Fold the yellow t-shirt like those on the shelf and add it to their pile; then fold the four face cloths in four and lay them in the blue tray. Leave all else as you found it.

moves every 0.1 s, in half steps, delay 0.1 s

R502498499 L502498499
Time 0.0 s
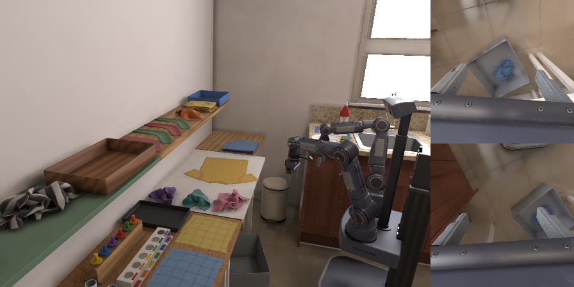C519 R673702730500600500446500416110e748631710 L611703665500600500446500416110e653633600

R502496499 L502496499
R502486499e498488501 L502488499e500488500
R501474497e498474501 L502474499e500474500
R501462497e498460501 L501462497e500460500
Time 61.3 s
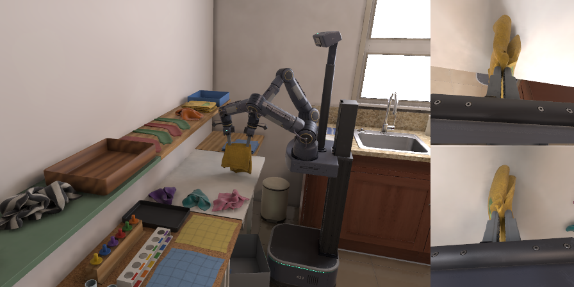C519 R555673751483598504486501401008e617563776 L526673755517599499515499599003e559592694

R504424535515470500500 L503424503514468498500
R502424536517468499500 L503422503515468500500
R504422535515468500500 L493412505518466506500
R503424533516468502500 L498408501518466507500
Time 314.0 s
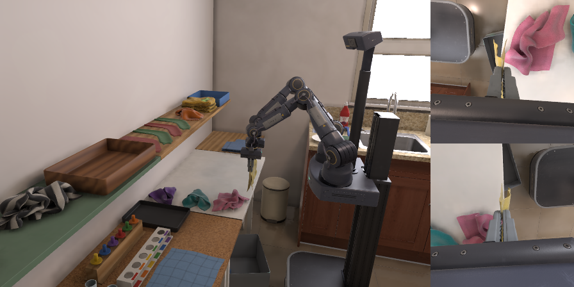C519 R559683699500600500597500477003e616573717 L549683654500600500403500523003e615582657

B506465520
B509454526
B511446530
B513438535
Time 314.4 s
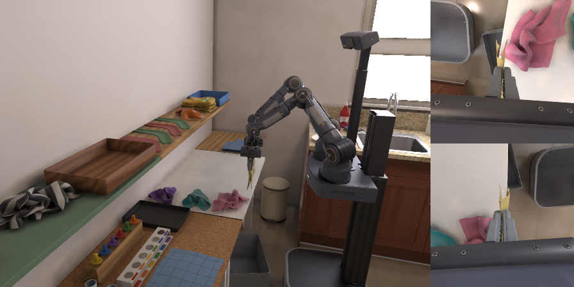C519 R556683709500600500599500484003e612573731 L549683664500600500401500516003e615582671

B514436537
B515433539
B514432539
B514434538
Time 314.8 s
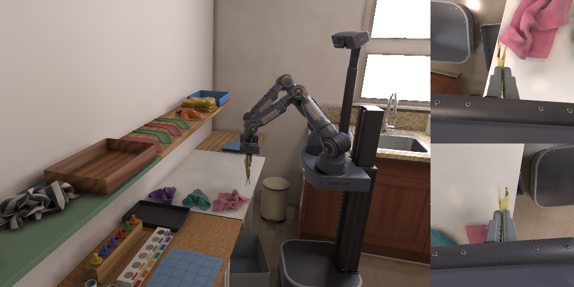C519 R551683722500600500600500493003e603573752 L548683676500600500400500507003e612582692

B512440534
B511445531
B509455525
B507464520
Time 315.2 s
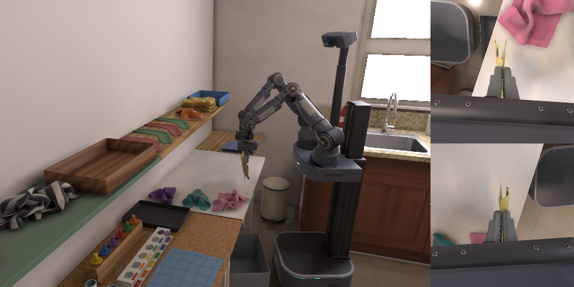C519 R544683736500600500600500504003e594573768 L546683690500600500400500496003e609582710

B505477514
B502489507
hold
hold
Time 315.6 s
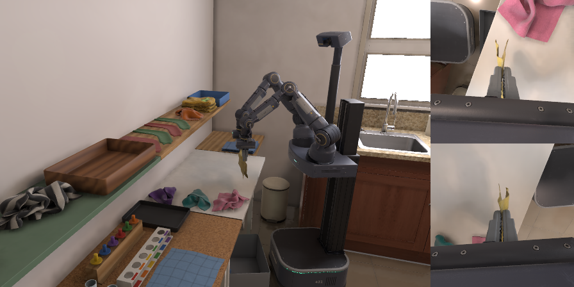C519 R542683739500600500600500506003e591573772 L545683693500600500400500494003e607581714

hold
hold
hold
hold
